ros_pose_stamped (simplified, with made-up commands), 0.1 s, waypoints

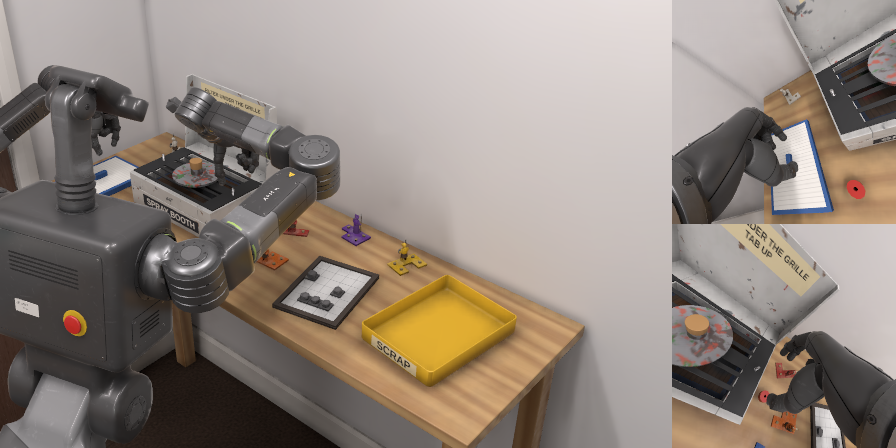R 539 -15 159, 0 0 -100, 95 -30 0, 64, tips 15 8 124, 24 88 125, 7 87 125, -10 40 66, -21 39 60. L 575 368 128, -1 0 -100, -100 6 1, 23, tips 15 -20 124, 15 -73 125, 7 -43 74, -10 -40 66, -21 -39 59. Base. Camera -891 -887 1087, 77 34 -54, 40 -91 1
right_pose: {position: {x: 0.5394, y: -0.0150, z: 0.1589}, orientation: {x: -0.807, y: -0.590, z: 0.002, w: 0.000}}
right_gripper: {position: 0.0643}
right_thumb: {thumb_x: 0.0150, thumb_y: 0.0081, thumb_z: 0.1243}
right_index: {index_x: 0.0236, index_y: 0.0877, index_z: 0.1253}
right_middle: {middle_x: 0.0065, middle_y: 0.0872, middle_z: 0.1250}
right_ring: {ring_x: -0.0098, ring_y: 0.0403, ring_z: 0.0658}
right_little: {little_x: -0.0214, little_y: 0.0389, little_z: 0.0595}
left_pose: {position: {x: 0.5755, y: 0.3680, z: 0.1278}, orientation: {x: 0.685, y: -0.728, z: -0.002, w: 0.004}}
left_gripper: {position: 0.0231}
left_thumb: {thumb_x: 0.0149, thumb_y: -0.0201, thumb_z: 0.1240}
left_index: {index_x: 0.0150, index_y: -0.0730, index_z: 0.1254}
left_middle: {middle_x: 0.0065, middle_y: -0.0434, middle_z: 0.0740}
left_ring: {ring_x: -0.0097, ring_y: -0.0402, ring_z: 0.0660}
left_little: {little_x: -0.0213, little_y: -0.0387, little_z: 0.0592}
base: {forward: 0.0000, left: 0.0000, turn_left: 0.000}

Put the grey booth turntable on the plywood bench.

right_pose: {position: {x: 0.5675, y: 0.0547, z: 0.1663}, orientation: {x: -0.804, y: -0.595, z: 0.000, w: -0.001}}
right_gripper: {position: 0.0559}
right_thumb: {thumb_x: 0.0150, thumb_y: 0.0156, thumb_z: 0.1245}
right_index: {index_x: 0.0235, index_y: 0.0849, index_z: 0.1254}
right_middle: {middle_x: 0.0064, middle_y: 0.0838, middle_z: 0.1252}
right_ring: {ring_x: -0.0099, ring_y: 0.0402, ring_z: 0.0652}
right_little: {little_x: -0.0214, little_y: 0.0389, little_z: 0.0585}
left_pose: {position: {x: 0.6211, y: 0.3945, z: 0.1504}, orientation: {x: 0.664, y: -0.748, z: 0.001, w: 0.000}}
left_gripper: {position: 0.0241}
left_thumb: {thumb_x: 0.0151, thumb_y: -0.0207, thumb_z: 0.1240}
left_index: {index_x: 0.0149, index_y: -0.0728, index_z: 0.1254}
left_middle: {middle_x: 0.0065, middle_y: -0.0435, middle_z: 0.0742}
left_ring: {ring_x: -0.0098, ring_y: -0.0402, ring_z: 0.0662}
left_little: {little_x: -0.0204, little_y: -0.0384, little_z: 0.0590}
base: {forward: -0.0003, left: 0.0001, turn_left: 0.000}
